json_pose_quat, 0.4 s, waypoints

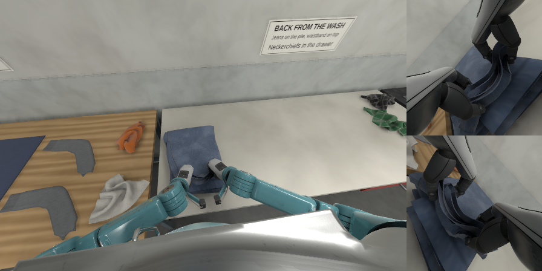R 348 -93 914, 13 3 -99, 92 36 13, 9, tips 15 37 124, 21 61 125, 4 61 125. L 337 19 914, 12 -1 -99, -97 22 -12, 16, tips 16 -31 125, 21 -63 126, 4 -61 125. Base. Head -8 52. Camera 100 -10 1524, 61 -9 -79, -14 -99 0
{"right": {"position": [0.348, -0.093, 0.914], "rotation": [0.044, 0.564, 0.823, 0.048], "gripper": 0.009, "thumb": [0.015, 0.037, 0.124], "index": [0.021, 0.061, 0.125], "middle": [0.004, 0.061, 0.125]}, "left": {"position": [0.337, 0.019, 0.914], "rotation": [0.043, -0.623, 0.780, -0.044], "gripper": 0.016, "thumb": [0.016, -0.031, 0.125], "index": [0.021, -0.063, 0.126], "middle": [0.004, -0.061, 0.125]}, "base": [0.000, 0.000, 0.000], "head": [-0.139, 0.908]}

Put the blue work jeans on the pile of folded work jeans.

{"right": {"position": [0.346, -0.093, 0.915], "rotation": [0.028, 0.586, 0.809, 0.035], "gripper": 0.025, "thumb": [0.016, 0.025, 0.124], "index": [0.021, 0.067, 0.125], "middle": [0.004, 0.066, 0.125]}, "left": {"position": [0.336, 0.018, 0.915], "rotation": [0.027, -0.640, 0.767, -0.031], "gripper": 0.024, "thumb": [0.014, -0.026, 0.124], "index": [0.021, -0.067, 0.125], "middle": [0.004, -0.069, 0.125]}}
